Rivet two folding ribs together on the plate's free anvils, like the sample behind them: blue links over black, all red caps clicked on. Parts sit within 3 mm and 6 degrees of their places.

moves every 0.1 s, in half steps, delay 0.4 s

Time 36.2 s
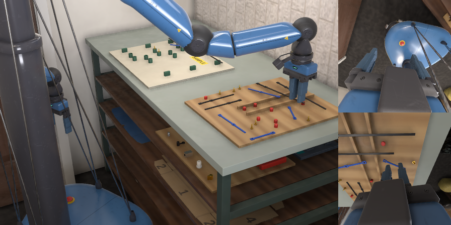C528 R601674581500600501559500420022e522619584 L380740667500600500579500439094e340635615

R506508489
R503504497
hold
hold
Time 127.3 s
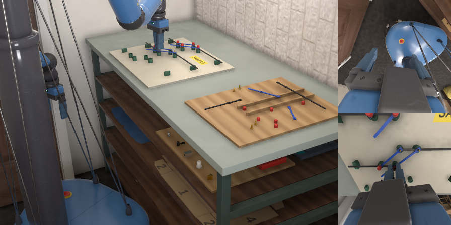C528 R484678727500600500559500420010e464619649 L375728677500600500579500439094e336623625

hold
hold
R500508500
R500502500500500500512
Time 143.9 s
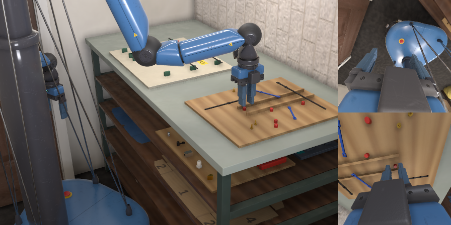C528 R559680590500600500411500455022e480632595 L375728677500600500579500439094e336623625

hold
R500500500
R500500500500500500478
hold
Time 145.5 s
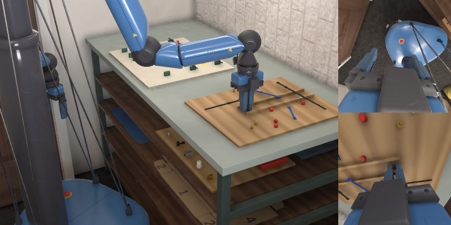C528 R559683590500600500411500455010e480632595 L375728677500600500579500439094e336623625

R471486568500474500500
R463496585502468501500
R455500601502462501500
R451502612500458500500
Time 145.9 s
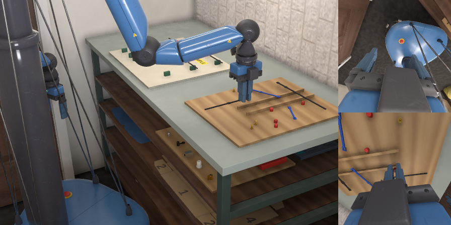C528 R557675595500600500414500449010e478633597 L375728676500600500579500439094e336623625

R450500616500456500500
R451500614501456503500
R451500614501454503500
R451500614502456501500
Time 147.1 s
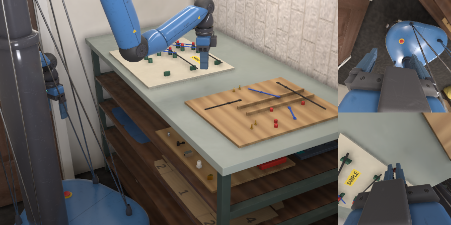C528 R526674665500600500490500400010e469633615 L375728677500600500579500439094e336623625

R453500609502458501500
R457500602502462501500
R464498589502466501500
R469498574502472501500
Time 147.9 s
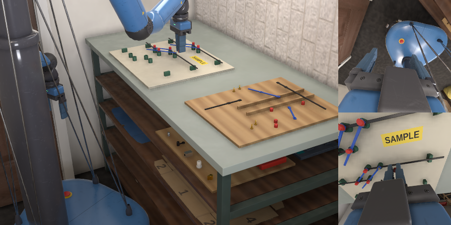C528 R506674712500600500550500414010e471622642 L375728677500600500579500439094e336623625

R499500504
hold
hold
hold
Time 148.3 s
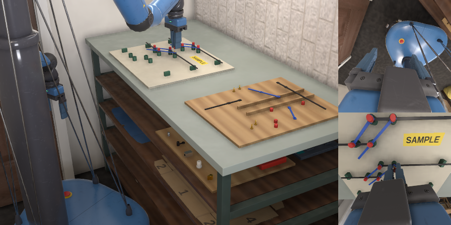C528 R502674720500600500559500419010e471619647 L375728677500600500579500439094e336623625

hold
R500504500
R498510499
R499512497
R499510497
R500510500
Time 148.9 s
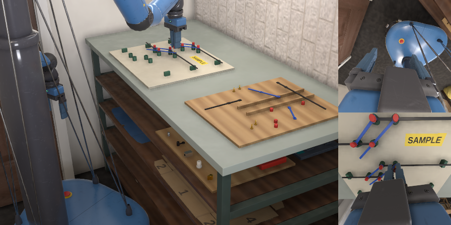C528 R502674720500600500559500419010e471619647 L375728677500600500579500439094e336623625

R500512500
R500512500
R500512500
R500512500
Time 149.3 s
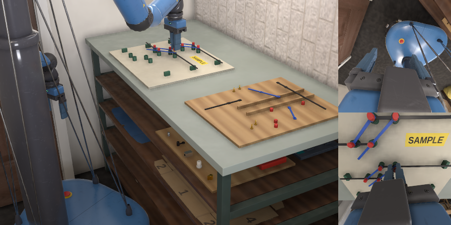C528 R502677720500600500559500419010e471619646 L375728677500600500579500439094e336623625

R500516500
hold
R500514500
hold
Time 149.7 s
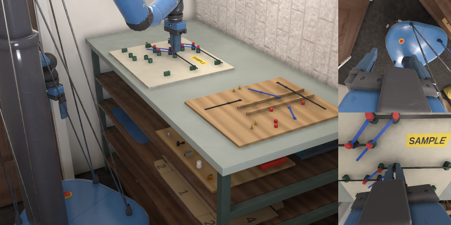C528 R502678720500600500559500419010e471619647 L375728676500600500579500439094e336623625

hold
R500508500
R500502500500500500512
R500500500
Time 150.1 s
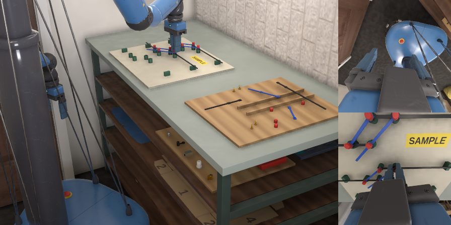C528 R502678720500600500559500419010e471619647 L375728676500600500579500439094e336623625

hold
hold
hold
hold
hold
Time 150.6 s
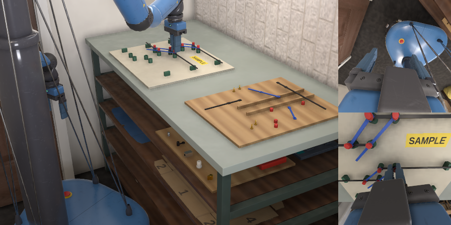C528 R502678720500600500559500419019e471619647 L375728677500600500579500439094e336623625

R500494500
R500488500
R502484494
R505482485
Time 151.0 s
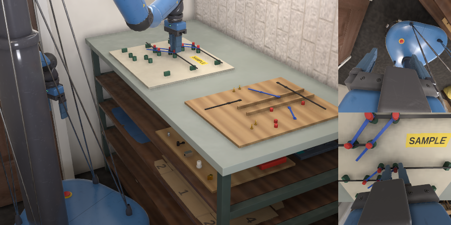C528 R502678720500600500559500419022e471619646 L375728677500600500579500439094e336623625

R511484468
R519488451
R526494431
R531498413
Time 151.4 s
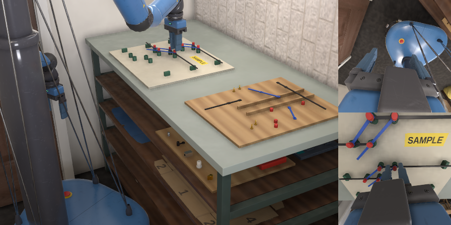C528 R503675718500600500559500419022e471620645 L375728677500600500579500439094e336623625

R537500396
R542500388
R544500384
R544500382
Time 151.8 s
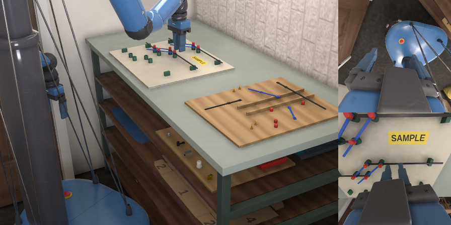C528 R508674704500600500559500419022e470626634 L375728677500600500579500439094e336623625

R544502382
R544502382
R544500382
R544500382
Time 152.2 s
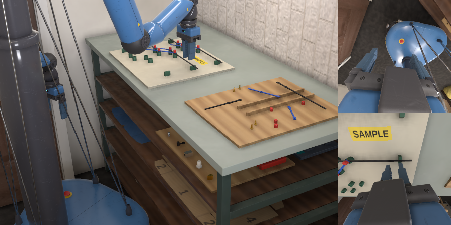C528 R518673679500600500559500419022e468632618 L375728677500600500579500439094e336623625

R544500382
R544500382
R544500382
R544502382
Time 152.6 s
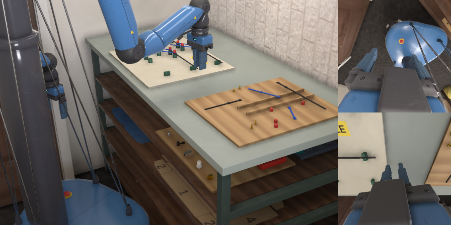C528 R527674653500600500559500419022e464635607 L375728677500600500579500439094e336623625

R547502381
R547500381
R547500381
R547500381
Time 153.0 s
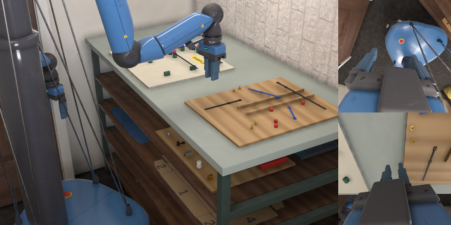C528 R536674627500600501559501419022e464636601 L375728677500600500579500439094e336623625

R547500381
R546500383
R544500388
R542500396
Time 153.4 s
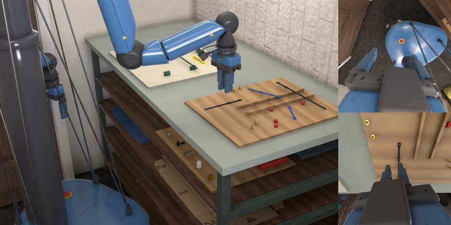C528 R546674601500600501559501419022e469635597 L375728677500600500579500439094e336623625

R535504408
R530510424
R524516441
R517516457
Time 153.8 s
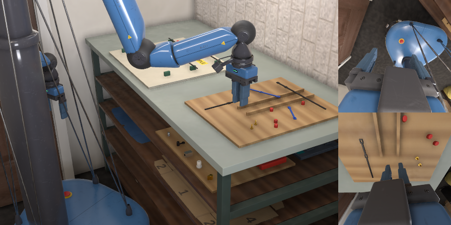C528 R555674576500600500559500419022e479632591 L375728677500600500579500439094e336623625

R511514474
R506508487
R501504496
hold
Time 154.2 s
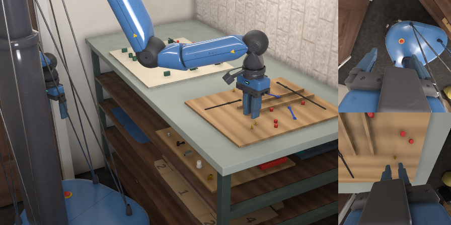C528 R560677562500600500559500419022e485629586 L375728676500600500579500439094e336623625

R500500500
hold
hold
hold
R500510500500500500496
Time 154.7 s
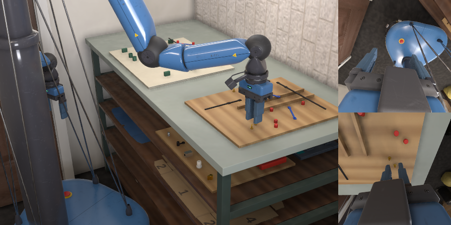C528 R561678561500600500559500419022e485629585 L375728677500600500579500439094e336623625

R497520501
R497522501
R498518499
R500512500
R500508500
hold
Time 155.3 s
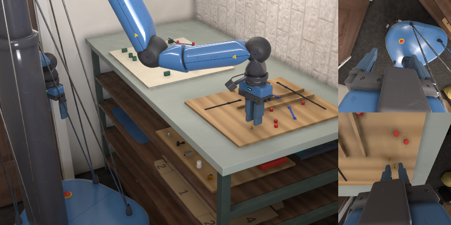C528 R561681561500600500559500419022e485629585 L375728677500600500579500439094e336623625

hold
R500498500500500500488
hold
R500500500
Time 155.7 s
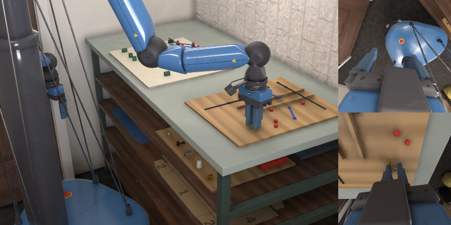C528 R561684561500600500559500419018e485629585 L375728677500600500579500439094e336623625

hold
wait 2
R500500500500500500497
hold
hold
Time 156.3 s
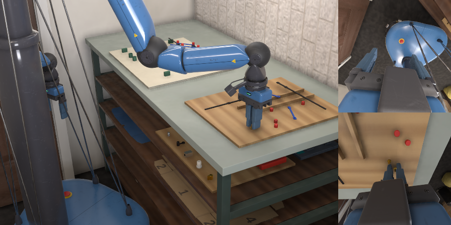C528 R561684561500600500559500419003e485629585 L375728677500600500579500439094e336623625

hold
R500488500
R499474502
R496464505
R492460512
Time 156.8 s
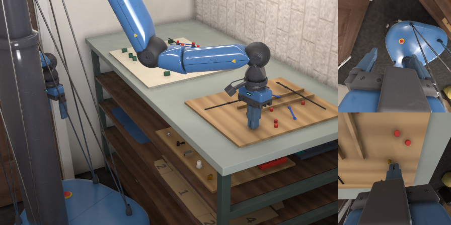C528 R561684561500600500559500419002e485629585 L375728677500600500579500439094e336623625

R480466529
R469474547
R457486566
R446496583
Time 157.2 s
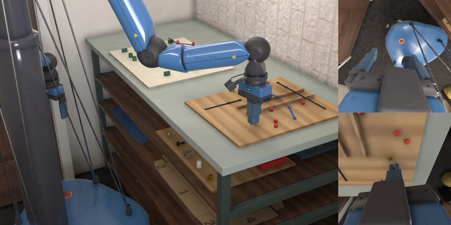C528 R560678562500600500559500419002e484630586 L375728677500600500579500439094e336623625

R437500599
R430500607
R427500610
R426500612
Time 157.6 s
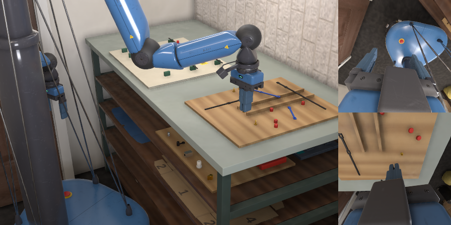C528 R552673573500600499559499419002e474633592 L375728677500600500579500439094e336623625

R428500613
R428502613
R426502612
R426500612
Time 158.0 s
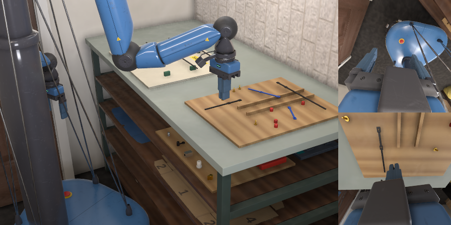C528 R537673597500600499559499419002e458637597 L375728677500600500579500439094e336623625

R427500615
R427502615
R427502615
R427500615
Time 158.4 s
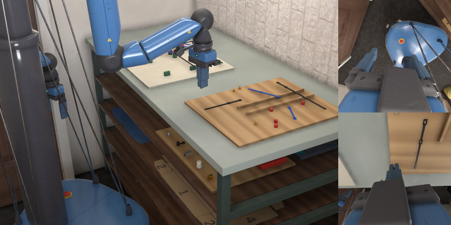C528 R521673622500600499559499419002e448637596 L375728677500600500579500439094e336623625

R427500615
R427500615
R427500615
R427500615
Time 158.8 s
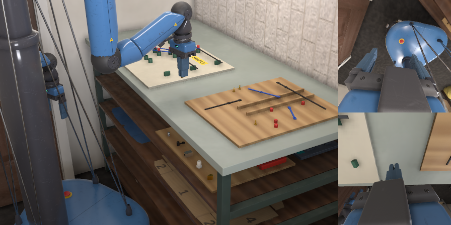C528 R505673646501600499559499419002e449637595 L375728677500600500579500439094e336623625

R427500617
R427500617
R427500617
R429498615502500501509
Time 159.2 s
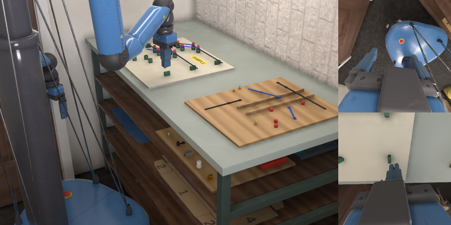C528 R489673671501600499559499419002e454636605 L375728677500600500579500439094e336623625

R431498610
R436498603
R445498589
R453498575
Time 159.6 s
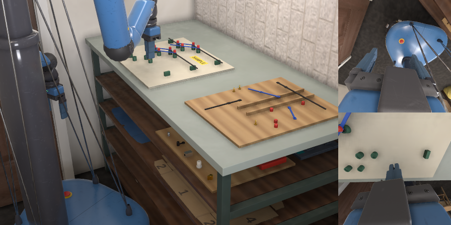C528 R473674696500600499559499419003e455633623 L375728677500600500579500439094e336623625

R466498558
R475498542
R485500526
R492500512
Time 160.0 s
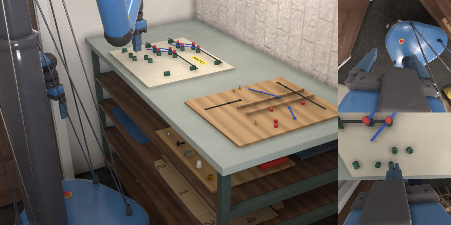C528 R459673716501600499559499419003e453626639 L375728677500600500579500439094e336623625

R496498505
R499498502
hold
hold
